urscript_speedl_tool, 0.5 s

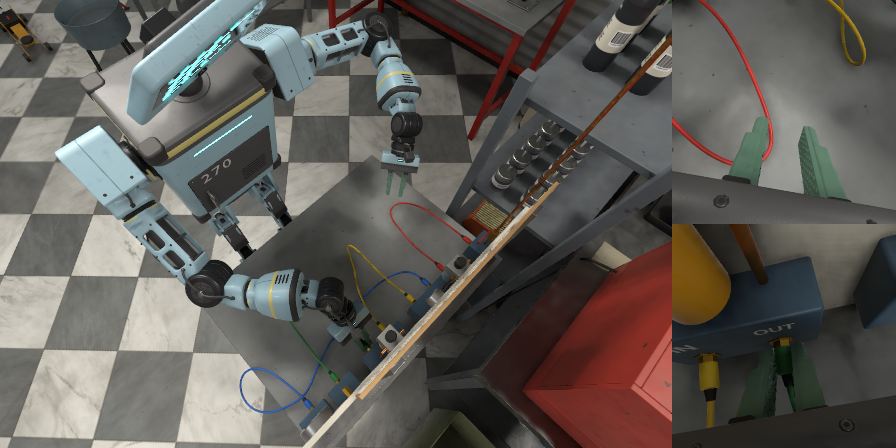R 49 1031 127, 43 78 -46, -72 -1 -69, 15. L 157 969 581, -12 76 -64, -98 -1 18, 29. Base. Camera 1096, -3 90 44, 100 3 0

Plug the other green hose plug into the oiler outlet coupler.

speedl(in_tool([-0.016, 0.001, -0.014, 0.00, 0.00, 0.00]), a=5) # right
rq_move(254) # right
speedl(in_tool([0.000, 0.000, 0.000, 0.00, 0.00, 0.00]), a=5) # left
rq_move(189) # left
set_base([0.001, 0.000, 0.001])
